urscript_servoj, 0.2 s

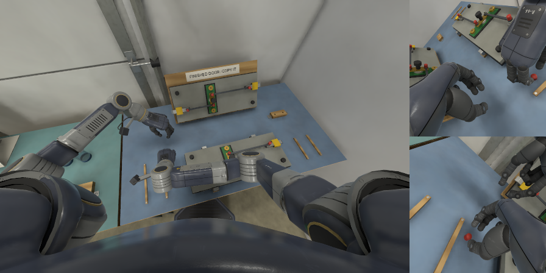R joints -22 36 -77 81 -6 -84 84, 326 184 41, 8 2 -100, 96 26 8, 24, tips 15 27 124, 24 66 125, 6 66 125, -10 40 66, -22 39 59. L joints 61 62 -91 85 97 -73 -72, 443 200 107, 0 0 -100, 0 100 0, 22, tips 15 -29 125, 24 -65 125, 7 -65 125, -10 -40 66, -21 -39 59. Torso joints 697. Base. Head 0 60. Camera 100 2 691, 50 0 -87, 0 -100 0
servoj([-0.3916, 0.6345, -1.3517, 1.4084, -0.1098, -1.4743, 1.4620]) # right
rq_move(192) # right
set_thumb([0.015, 0.027, 0.124]) # right
set_index([0.024, 0.066, 0.125]) # right
set_middle([0.006, 0.066, 0.125]) # right
set_ring([-0.010, 0.040, 0.066]) # right
set_little([-0.022, 0.039, 0.059]) # right
servoj([1.0702, 1.0745, -1.5878, 1.4752, 1.6850, -1.2706, -1.2598]) # left
rq_move(197) # left
set_thumb([0.015, -0.029, 0.125]) # left
set_index([0.024, -0.065, 0.125]) # left
set_middle([0.007, -0.065, 0.125]) # left
set_ring([-0.010, -0.040, 0.066]) # left
set_little([-0.021, -0.039, 0.059]) # left
set_torso([0.697])
set_base([0.000, 0.000, 0.0000])
set_head([0.0008, 1.0488])

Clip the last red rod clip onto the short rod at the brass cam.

servoj([-0.4017, 0.6090, -1.3145, 1.4057, -0.1399, -1.4687, 1.4389]) # right
rq_move(193) # right
set_little([-0.021, 0.039, 0.060]) # right
servoj([1.0694, 1.0737, -1.5881, 1.4729, 1.6849, -1.2702, -1.2617]) # left
rq_move(196) # left
set_index([0.025, -0.066, 0.125]) # left
set_middle([0.007, -0.066, 0.125]) # left
set_little([-0.022, -0.039, 0.059]) # left
set_base([0.000, 0.000, 0.0004])
set_head([0.0021, 1.0468])
